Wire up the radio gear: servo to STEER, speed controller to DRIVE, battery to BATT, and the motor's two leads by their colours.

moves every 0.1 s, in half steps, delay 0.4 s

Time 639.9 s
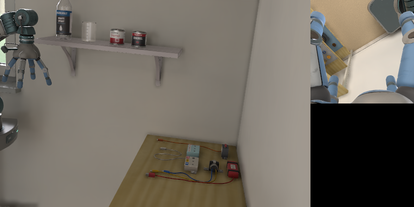C515 R370586624500600500496500600160t500407658i593500658m500593658r407500658e309557640

hold
Rt500508504i496500502m500496502r504500502
Rt500540511i480500508m500480508r520500508
Rt500574507i455500511m500455511r545500511
Rt500595488i444500508m500444508r556500508
Rt500581474i451500502m500451502r549500502
Rt500546478
Ri493500500m500493500r507500500
Rt500505496i498500500m500497499r502500500
Rt500501499i495500493m500490493r505500493
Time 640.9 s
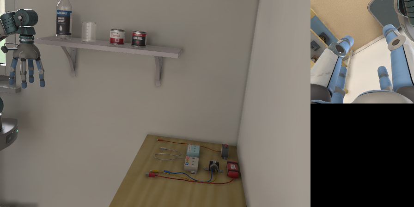C515 R370586624500600500496500600030t500497661i546500669m500546669r454500669e309557640

Rt500488506i491500477m500487476r509500477
Rt500480509i492500462m500487461r508500462
Rt500483508i497500466m500491464r503500466
Rt500489505i502500477m500490473r498500477
Rt500493502i503500493m500502491r497500493
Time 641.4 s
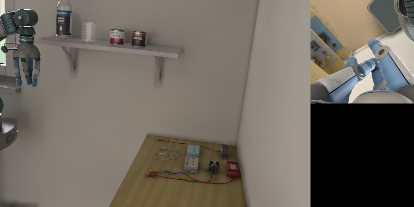C515 R370586624500600500496500600000t500521648i525500665m500531666r475500665e309557640

Rt500495502i503500496m500503496r497500496
Rt500495501i499500498m500501496r501500498
Rt500489501i493500502r507500502
Rt500489500i493500502m500499498r507500502
Rt500489500i493500502r507500502
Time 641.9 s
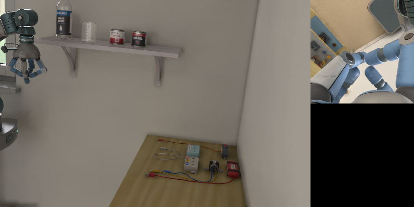C515 R370586624500600500496500600001t500501657i520500628m500521628r480500628e309557640

Rt500489499i493500502r507500502
Rt500488499i493500502r507500502
Rt500485500i493500501r507500501
Rt500486501i493500501r507500501
Ri493500501r507500501
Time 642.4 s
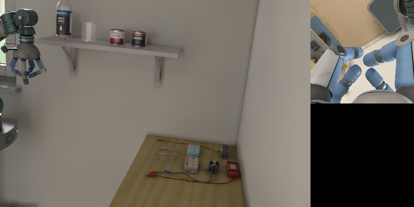C515 R370586624500600500496500600015t500487657i513500629m500521624r487500629e309557640

Ri493500501r507500501
Rt500499500i494500501r506500501
Ri496500502r504500502
Ri497500503r503500503
Ri498500503r502500503
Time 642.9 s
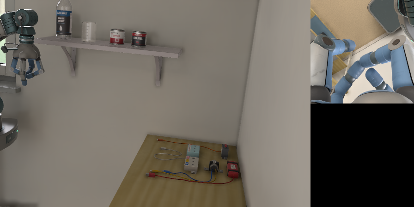C515 R370586624500600500496500600034t500468658i507500635m500521624r493500635e309557640

R500506500i499500503r501500503
R500520500i500500504r500500504e500518500
R500536500i501500504r499500504e500536500
R500546500i502500504r498500504e498546500
R500548500i503500505r497500505e498544500
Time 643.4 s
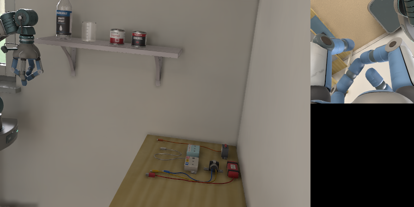C515 R370586624500600500496500600035t500467658i508500643m500521624r492500643e309557640

R500544500i504500505r496500505e500544500
R500532500i504500505r496500505e506542499
R500514500i505500505r495500505
Ri505500504r495500504
Ri505500504r495500504
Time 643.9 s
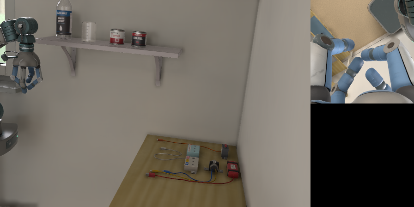C515 R370597624500600500496500600034t500467658i511500650m500521624r489500650e309568640

hold
hold
hold
B506500498
B517500494
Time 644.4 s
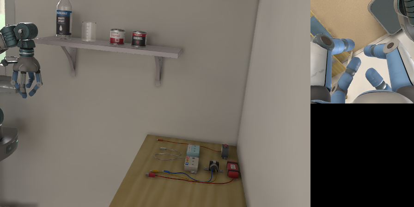C515 R370599624500600500496500600034t500467658i518500657m500521624r482500657e309571640

B529500489
B540499484
B549499480
B556499479
B561499479
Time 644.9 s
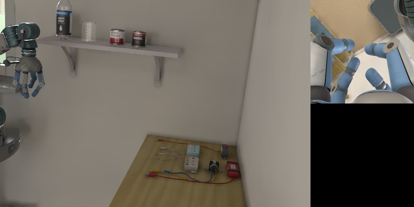C515 R376599623500600500497500600034t500467658i520500658m500521624r480500658e316571640

B564499477
B564498476
B563498476
B559499479
B552499483
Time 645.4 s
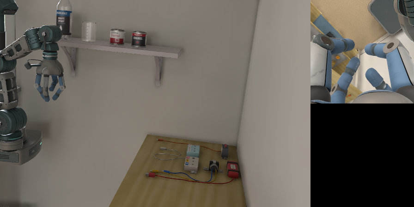C515 R402599617500600500505500600034t500467658i520500658m500521624r480500658e344571638

B544499484
B534499487
B523500493
B511500497
hold
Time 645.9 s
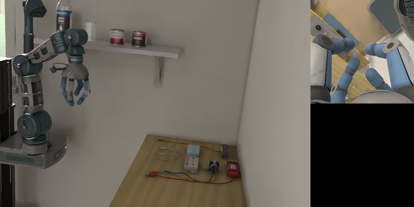C515 R428600608500600500513500599034t500467658i520500658m500521624r480500658e371571634

hold
hold
hold
R506516501500506500500
R513536505500512500500
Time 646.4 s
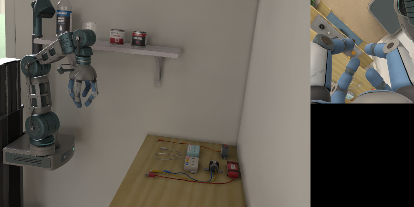C515 R433599606500600500515500599034t500467658i520500658m500521624r480500658e377571633

R529562511500520500500
R544580518500528500500
R555588525500534500500
R561582530500534498500
R568574535500534498500
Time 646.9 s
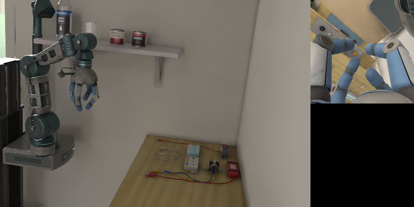C515 R436607607500600500523500597035t500467658i520500658m500521624r480500658e376571633

R572570539500534498500
R577564545500534498500
R577556551500534498500
R580550556500532498500
R582546556500532498500
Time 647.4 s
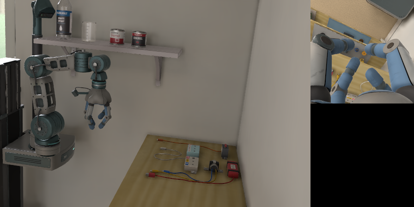C515 R452628615500600500552500586034t500467658i520500658m500521624r480500658e383571633

R582542558502534498500
R581538562502534498500
R579534566500534498500
R579530568500534498500
R577528569500534498500
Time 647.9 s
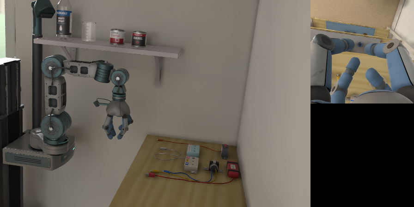C515 R473642630500600500575500566035t500467658i520500658m500521624r480500658e401570636

R578526573500532498500
R574522577500532498500
R572520579502534498500
R568518582502534498500
R567516584500534498500
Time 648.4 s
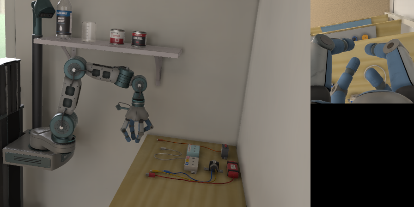C515 R494650648500600500592500540035t500467658i520500658m500521624r480500658e423572643

R563514586500534498500
R559514589500532498500
R555512591500532498500
R549510592500532498500
R535506573502526498500
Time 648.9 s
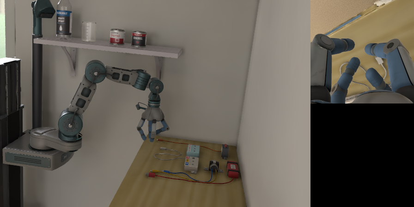C515 R512655670500600500600500509035t500467658i520500658m500521624r480500658e441577657

R523504548502516498500
R510500521
R503500506500502498500
hold
hold
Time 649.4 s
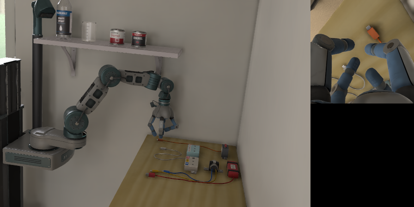C515 R522657691501600500599499485035t500467658i520500658m500521624r480500658e453583670

R501508514
R505516526
R505520532500500500500
R505520526
R504518516
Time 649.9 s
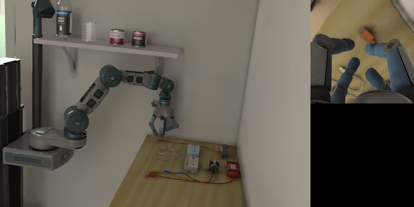C515 R523657692502600500599498484035t500467658i520500658m500521624r480500658e454583671

R501516510
R500514504
R500512502
R498508500
R498506500
